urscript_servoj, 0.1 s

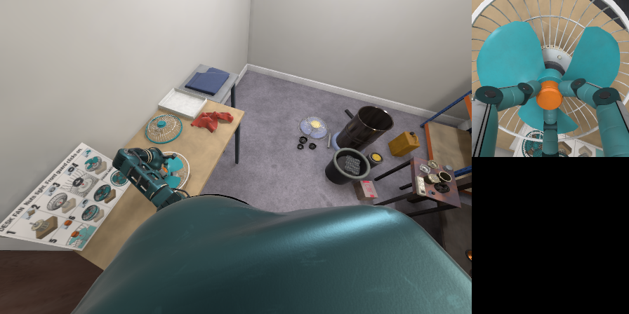R joints -24 30 69 -38 -86 -110, 552 140 177, 0 0 -100, -67 74 0, 25, tips 0 -22 151, 17 10 151, -19 11 152. Torso joints 842. Base. Camera 89 -28 919, 44 -21 -87, -44 -90 0
servoj([-0.4266, 0.5308, 1.2018, -0.6644, -1.5032, -1.9129])
rq_move(212)
set_thumb([0.000, -0.022, 0.151])
set_index([0.017, 0.010, 0.151])
set_middle([-0.019, 0.011, 0.152])
set_torso([0.842])
set_base([0.000, 0.000, 0.0000])

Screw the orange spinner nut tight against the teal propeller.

servoj([-0.4266, 0.5469, 1.1730, -0.6785, -1.5361, -1.8511])
rq_move(237)
set_thumb([0.000, 0.001, 0.139])
set_index([-0.011, -0.006, 0.132])
set_middle([0.010, -0.008, 0.132])
set_base([0.000, 0.000, -0.0001])
